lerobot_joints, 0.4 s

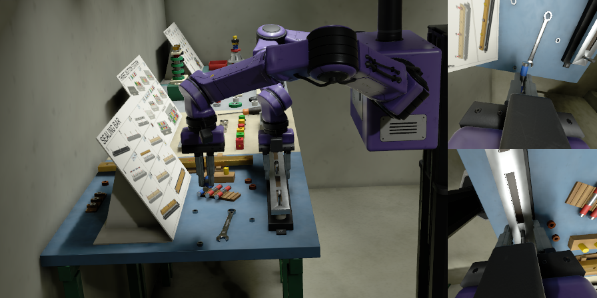R joints 100 19 71 117 -64 -84 30, 347 8 51, 0 0 -100, 100 2 0, 44. L joints 134 48 39 102 -40 -84 -28, 510 280 146, 0 0 -100, -100 -2 0, 11. Torso joints 709. Base. Camera 346 1603 655, 9 -95 -31, -100 -7 -6
{"right_j1.pos": 100.4, "right_j2.pos": 18.5, "right_j3.pos": 70.7, "right_j4.pos": 116.7, "right_j5.pos": -63.9, "right_j6.pos": -84.5, "right_j7.pos": 29.7, "right_grip.pos": 46, "left_j1.pos": 133.9, "left_j2.pos": 47.7, "left_j3.pos": 38.9, "left_j4.pos": 101.5, "left_j5.pos": -40.1, "left_j6.pos": -84.3, "left_j7.pos": -27.8, "left_grip.pos": 12, "t1.pos": 709.1, "forward.pos": 0.0, "left.pos": 0.0, "turn_left.pos": 0.0}

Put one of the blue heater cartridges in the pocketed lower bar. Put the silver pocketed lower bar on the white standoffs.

{"right_j1.pos": 100.2, "right_j2.pos": 18.2, "right_j3.pos": 70.3, "right_j4.pos": 116.4, "right_j5.pos": -64.3, "right_j6.pos": -84.1, "right_j7.pos": 29.6, "right_grip.pos": 61, "left_j1.pos": 133.9, "left_j2.pos": 47.7, "left_j3.pos": 38.9, "left_j4.pos": 101.6, "left_j5.pos": -40.1, "left_j6.pos": -84.3, "left_j7.pos": -27.8, "left_grip.pos": 9, "t1.pos": 709.2, "forward.pos": 0.0, "left.pos": 0.0, "turn_left.pos": 0.0}
